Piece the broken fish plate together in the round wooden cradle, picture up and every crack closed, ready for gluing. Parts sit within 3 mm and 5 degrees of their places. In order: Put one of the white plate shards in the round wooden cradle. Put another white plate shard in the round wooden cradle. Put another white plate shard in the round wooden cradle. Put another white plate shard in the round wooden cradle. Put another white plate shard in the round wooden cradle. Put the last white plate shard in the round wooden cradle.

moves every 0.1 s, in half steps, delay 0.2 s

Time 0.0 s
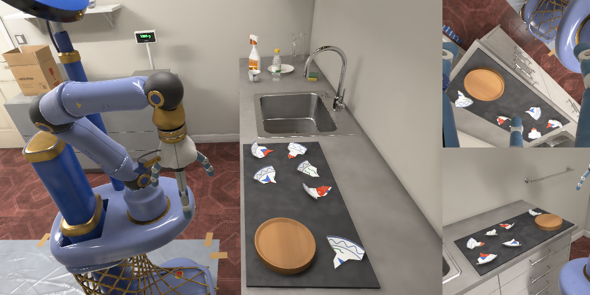C536 R470617370501600500481500598142t500418647i571541647m429541647e394573393

hold
R500494500
R500480500e500482500
R500464500e500464500
R500458500e500456500
R500462500e500458500
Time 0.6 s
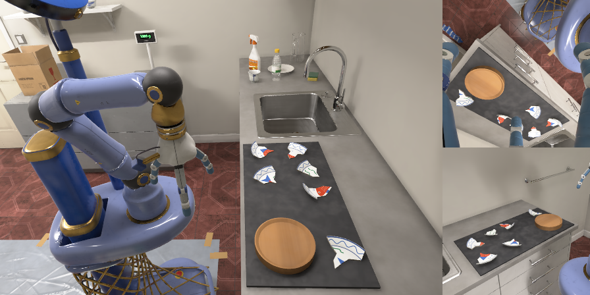C536 R470612370501600500481500598142t500418647i571541647m429541647e394569393

R500474500e500468500
R500488500e500486500
hold
hold
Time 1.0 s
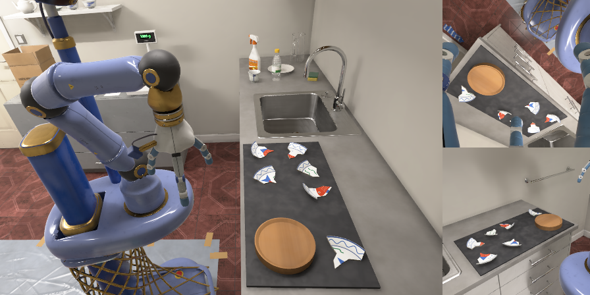C536 R470607370501600500481500598142t500418647i571541647m429541647e394563393

hold
hold
B501503499
B504511496
B508520492
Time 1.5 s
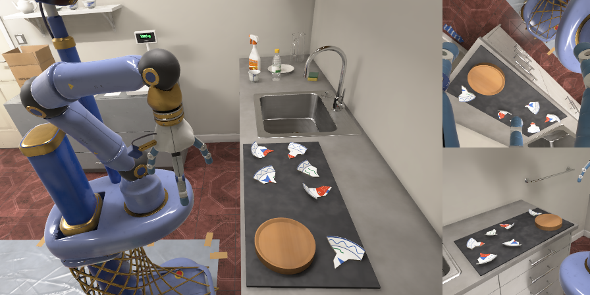C536 R470606370501600500481500598142t500418647i571541647m429541647e394563394

B513529488
R502500502 B516538484
B519545481
B522551479
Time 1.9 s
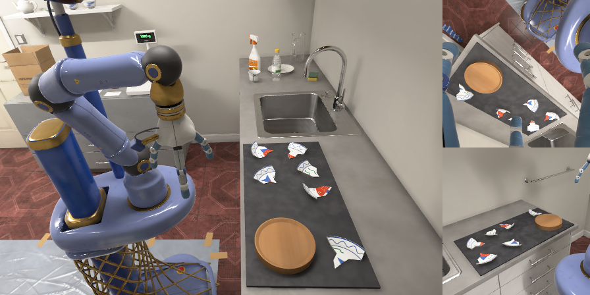C536 R471607380501600500484500599142t500418647i571541647m429541647e396563407

B524556477
B525560476
B527562475
B527562474
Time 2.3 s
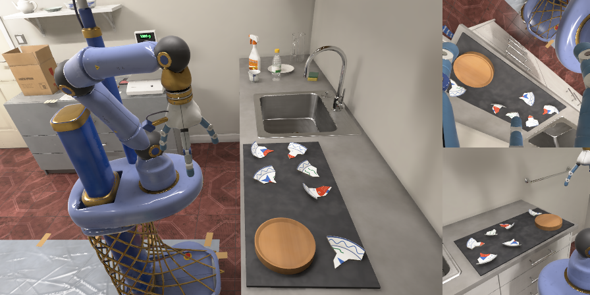C536 R474607402501600500491500600142t500418647i571541647m429541647e401563433

B526561475
B525558477
B523553478
B520548480
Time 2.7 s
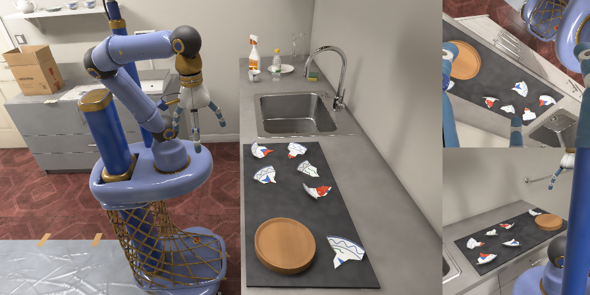C536 R479606425501600500498500600142t500418647i571541647m429541647e409563461

B517541483
B514533487
B510523491
B505514494
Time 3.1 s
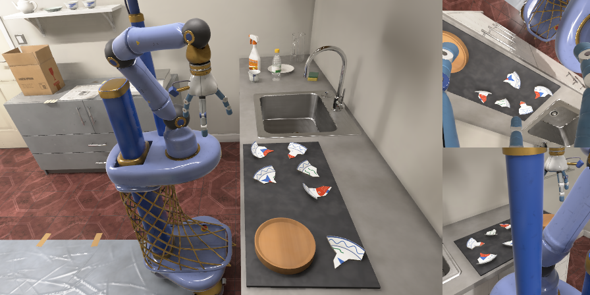C536 R483606439501600500503500600142t500418647i571541647m429541647e415563481

hold
hold
hold
hold
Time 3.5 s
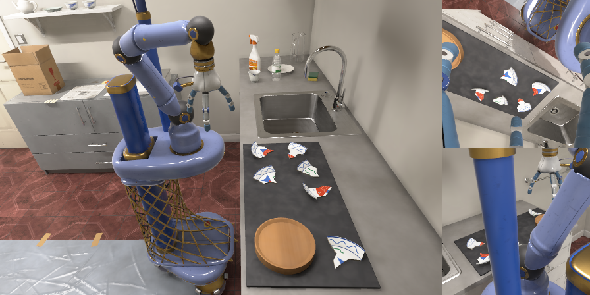C536 R484606443501600500505500600142t500418647i571541647m429541647e416563484

hold
hold
R502498500t500501500i499500500m501500500
R506498504t500507500i494497500m506497500
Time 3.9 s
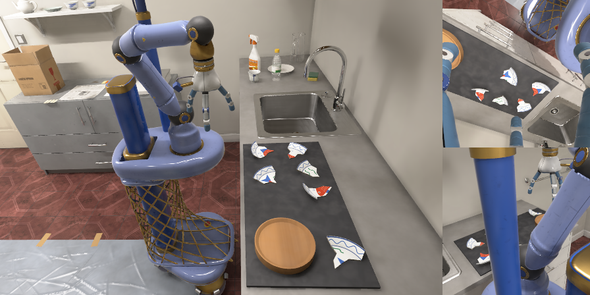C536 R484606443501600500505500600142t500418647i571541647m429541647e416563484

R519508511496504500500t500512500i490494500m510494500
R537522521494506502500t500511500i490494500m510494500
R556536534492510501500t500509499i491495499m509495499
R573550545488514501500t500506500i491495500m509495500
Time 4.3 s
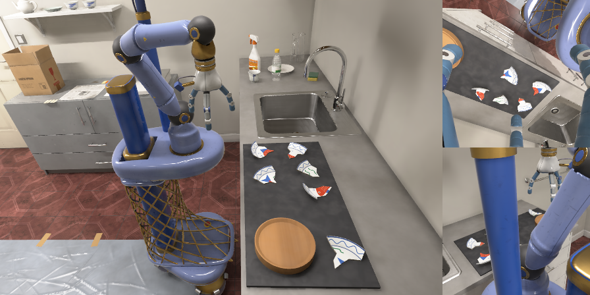C536 R487608445501600498507502600130t500427647i563537647m437537647e419562485

R584558554486516501500t500505500i491494500m509494500
R590564559486516501500t500505500i490494500m510494500
R594566559486516501500t500507500i490494500m510494500
R594566561486516501500t500508500i490495500m510495500
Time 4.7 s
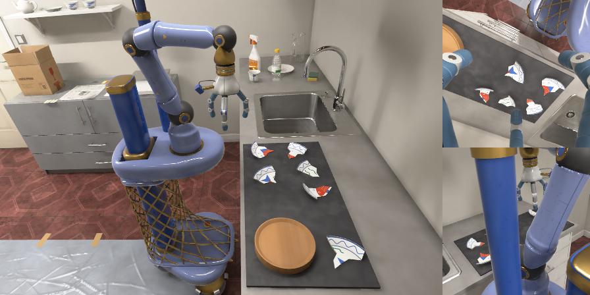C536 R503619455498599489517511598108t500435647i553530647m447530647e431556492

R592566563486518501500t500508500i490494500m510494500
R592566561484518501500t500508500i490494500m510494500
R592566563484516503500t500508500i490494500m510494500
R592566563486516503500t500509500i489494500m511494500
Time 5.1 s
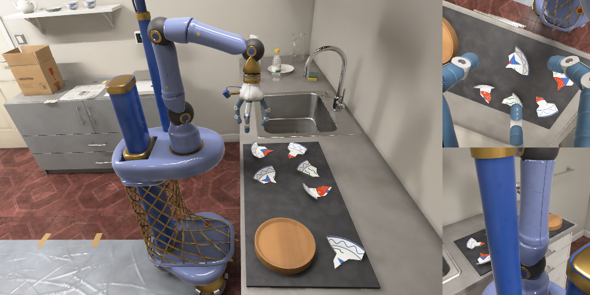C536 R523634468493598479529522593084t500444647i541524647m459524647e455554504

R592568565486516503500t500510500i489494500m511494500
R590568565486516503500t500512500i489494500m511494500
R590568565488516503500t500512500i489494500m511494500e609564574
R589568567488516503500t500512500i495497500m505497500
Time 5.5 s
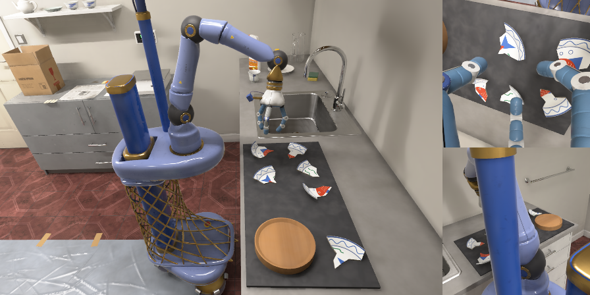C536 R544650483484594468540535585055t500457647i527516647m473516647e481562520

R589568569488516505500t500512500i495497500m505497500
R587570568488516505500t500512500i496498500m504498500
R587570568488516505500t500502499i495497498m505497498
R583568568487516507500t500509497i486492494m514492494
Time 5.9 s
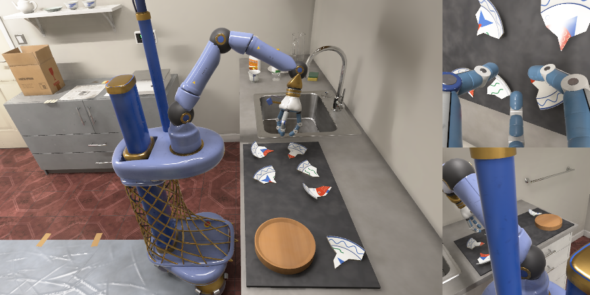C536 R563665498475589462549545575034t500472647i520512647m480512647e504581533

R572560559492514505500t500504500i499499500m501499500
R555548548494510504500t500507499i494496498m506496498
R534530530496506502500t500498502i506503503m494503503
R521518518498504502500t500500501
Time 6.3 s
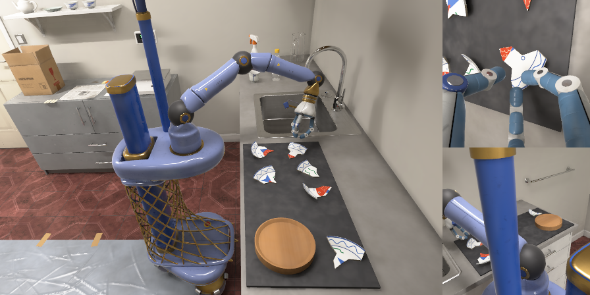C536 R577677509466585459553553566019t500478646i513508645m487508645e520607535

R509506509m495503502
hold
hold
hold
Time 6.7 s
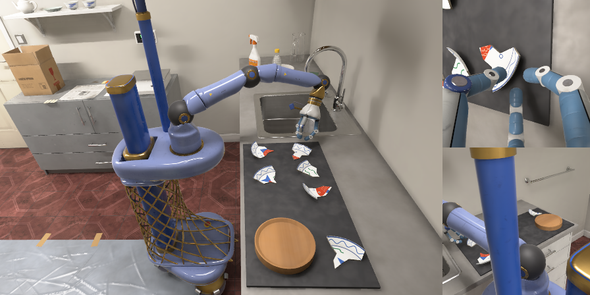C536 R581680513464584458554555564025t500478647i517510647m483510647e523613534

R502498498502500498500
R502496494504502496500
R507496486511506491500
R516494475517510483500
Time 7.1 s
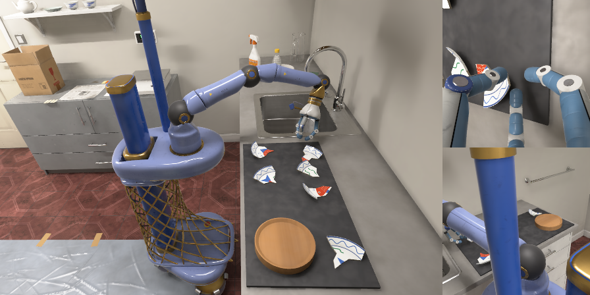C536 R581680513465584459555554564026t500479647i518510647m482510647e523612534

R527492460528516472500
R536492450537520463500
R538492447535522460500
R538492451531520462500e483452453
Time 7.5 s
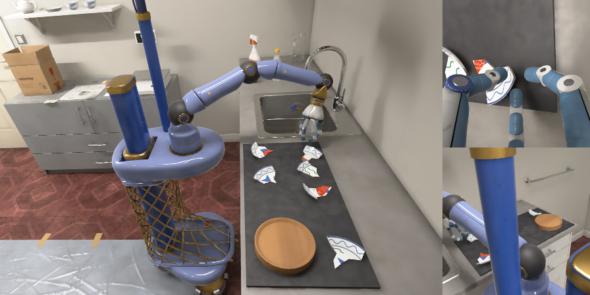C536 R587679506479596481570528565026t500479647i518510647m482510647e521602525

R531494464522514472500
R520496475513508481500
R509498489507504490500
hold
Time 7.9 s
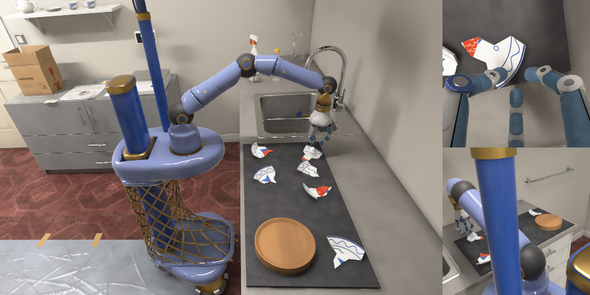C536 R594678499497600498580504559026t500479647i518510647m482510647e519595517

R500500500500500498500
hold
hold
R500506502
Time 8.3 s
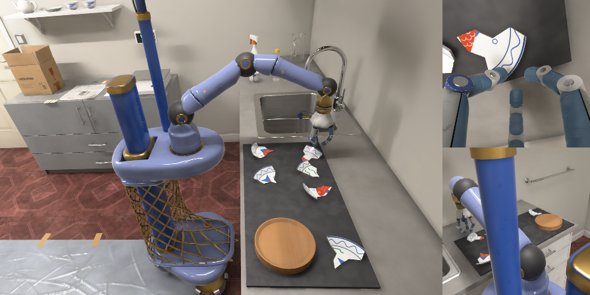C536 R594678498500600500581500558026t500479647i518510647m482510647e519594516

R500512502
R500520502502500500500
R500526504
R502530502
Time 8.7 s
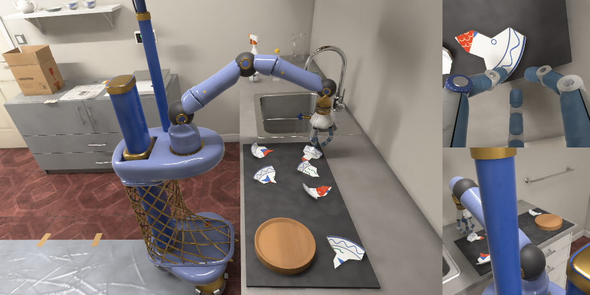C536 R594679498500600500581500559026t500479647i518510647m482510647e519595516

R500528502
R496522500
R494516498t500503500i497499500m503499500
Rt500505500i495498500m504498500
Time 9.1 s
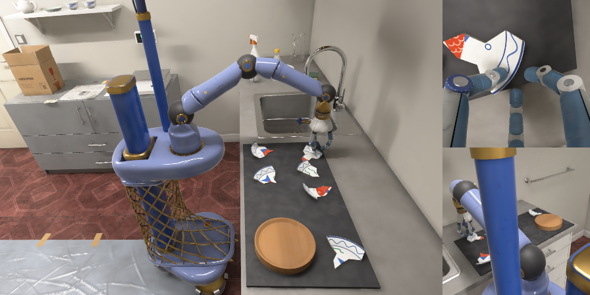C536 R594686499500600501581499558026t500479647i518510647m482510647e520597517

R500502498500502500500t500501500m504497500
Rt500498500i495497500m504497500
R500500500i495497500m505497500
Ri495497500
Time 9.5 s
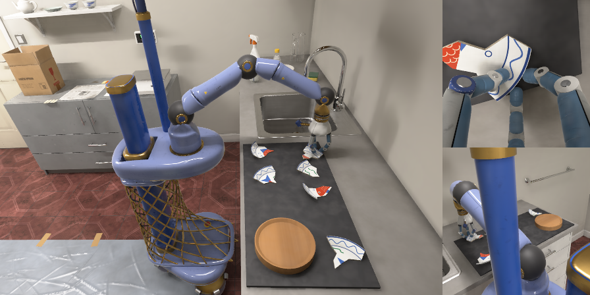C536 R594687498500600501582499558019t500482647i514509647m485508647e520597516

Ri495497500m505497500
Ri495497500m505497500
Ri495497500m505497500
Ri495497499m505497499
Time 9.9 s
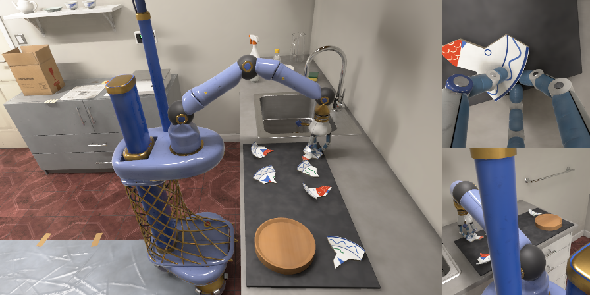C536 R594687498500600501582499558012t500479647i509506647m490506647e520597517

Rt500503499i497498498m503498498
Rt500507498i493496495m507496495
R498500500500498500500i493496495
R498500502500490500500m508496496
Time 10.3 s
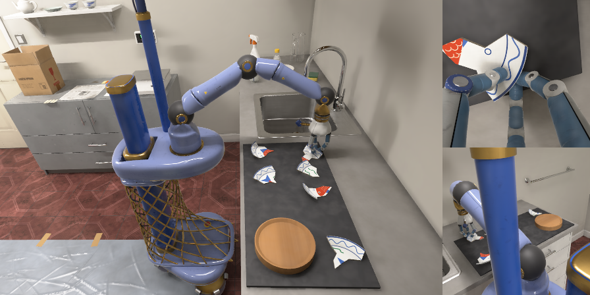C536 R594687498500600501582499558008t500479647i506504647m493504647e520597517

R496500506502480500500m507496496
R493500508502464500500
R489500509500450500500i493495496
R485500511500442500500
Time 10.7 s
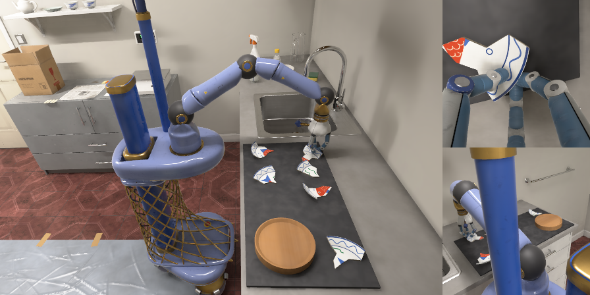C536 R593687499500600501575499567007t500481646i505504647m493504647e520595516

R483502511500440500500
R483502509500440500500
R483500507502446500500
R486500503502460500500e492486497
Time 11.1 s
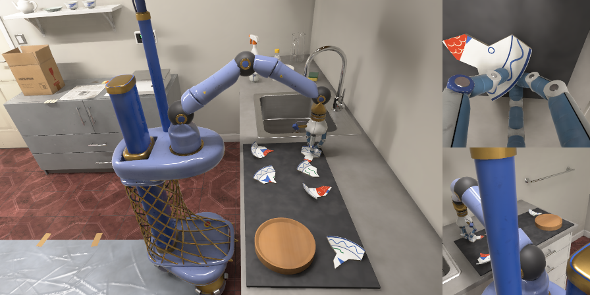C536 R590687501500600501539499592007t500481647i505504647m493504647e517591515

R490502501500474500500t500504498i495496497m506497497
R496502502500486500500t500501500i498499499m502499499
Rt500499500i501500500m499500500
Rt500498500i501501500m499501500
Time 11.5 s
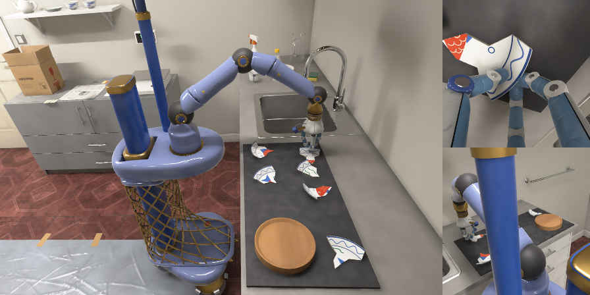C536 R587687502500600501512499599007t500480646i505504647m493504647e516589514

Rt500498500i502501500m498501500
Rt500497500i502501500
Rt500494500i507503499m494504499
Rt500492500i512506499m491506499
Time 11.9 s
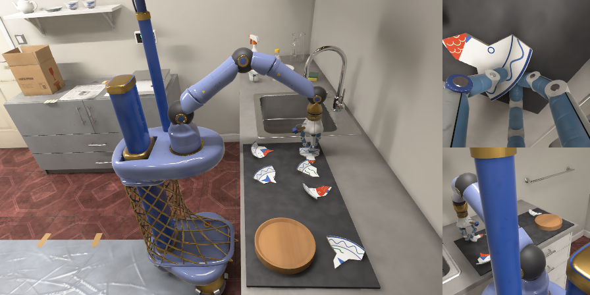C536 R587687502500600501512499599011t500478646i507506647m491505647e516589514

Ri511505500
Rt500499500
R500498500t500503500
R502496504490500501500t500505500i501500500
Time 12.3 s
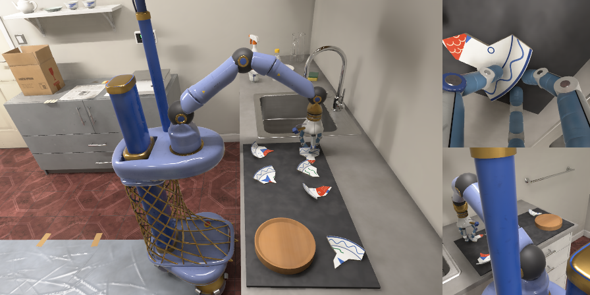C536 R587687502500600501512499599029t500471646i517510646m483510646e516589514

R503492508478502502500t500505500
R505490516466502506500t500505500
R505488518453504507500t500503500
R505490518447504508500
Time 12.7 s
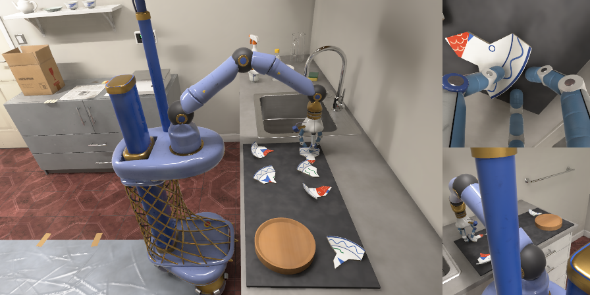C536 R588686503499600490513510599028t500476646i518511647m482511646e516591522

R505492516449504508500
R503496510458502505500
R502498504470502504500
R500500502484502503500
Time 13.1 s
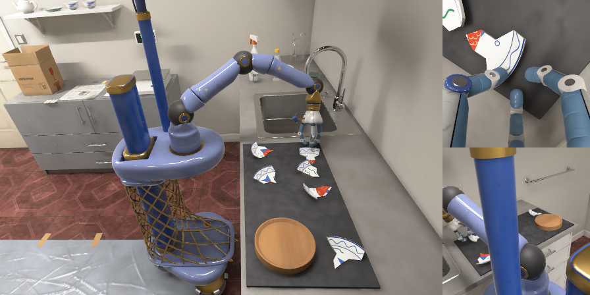C536 R588684505493590456514544589027t500479646i518511646m482511646e517601536

R500500500494500500500
hold
hold
R500504498500502500500
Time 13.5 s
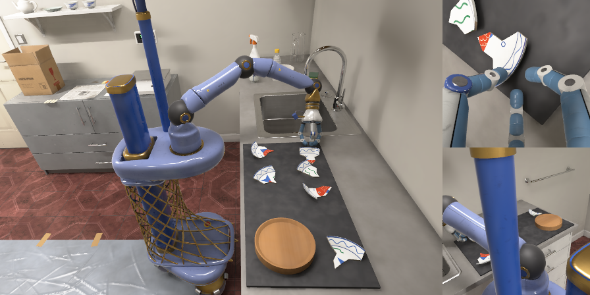C536 R588684505492585447514553583027t500479646i518511646m482511646e518604539

R498510494500506500500t500502500i498499500m501499500
R497514490500508500500t500502499i496498499m503498499
R497514488500508500500t500501500i499499500m501499500
R495510486t500504500i496498500m503498500
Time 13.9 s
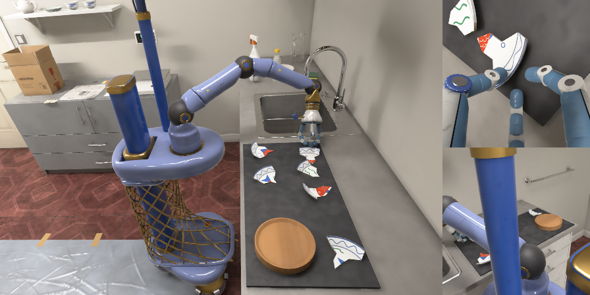C536 R588686504490585448517553583025t500480646i518510646m482511646e519605538

R495506486t500503501m502498501
Rt500504501i496498501m503498501
Rt500504500i496498500m503498500
Rt500505500i496497500m504498500
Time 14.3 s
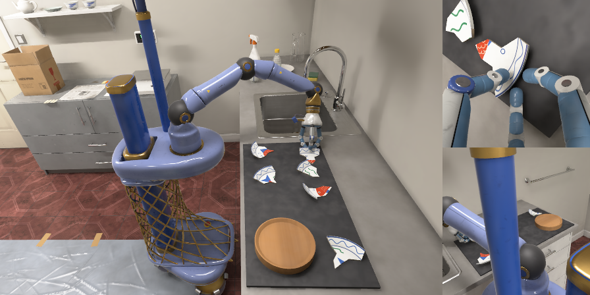C536 R587687502488585448519553582018t500483646i514508646m485509646e519605537

Rt500505500i495497500m505497500
Rt500505500i495497500
Rt500505500i499499500m505497500
R500500498t500502499i497497498m503499499
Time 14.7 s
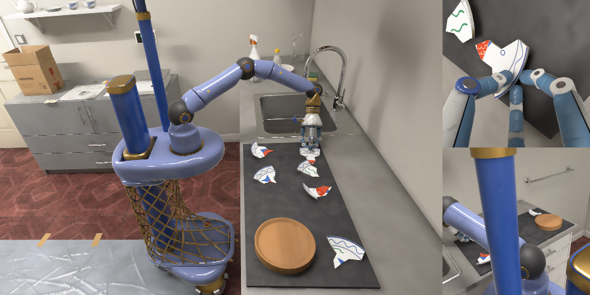C536 R587688502489585448519553582009t500488647i510507647m489506647e519605537

Rt500505497i493495496m506496496
Rt500508495i490493493m509494493
Rm507494495
R500498500t500509496i493493496
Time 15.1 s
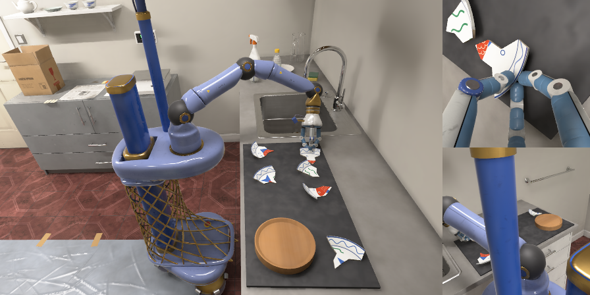C536 R587688501488585448519553582003t500489647i506505646m493505645e519605537

R500494500t500508496i493494495m506495496
R500486500
R500478500
R500464500
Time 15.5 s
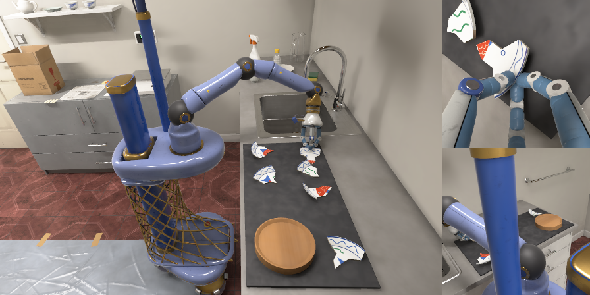C536 R587686501489585448519553582002t500489647i506505645m493505645e519605537

R498452500
R498446500
R500444500
R500454500e492486499
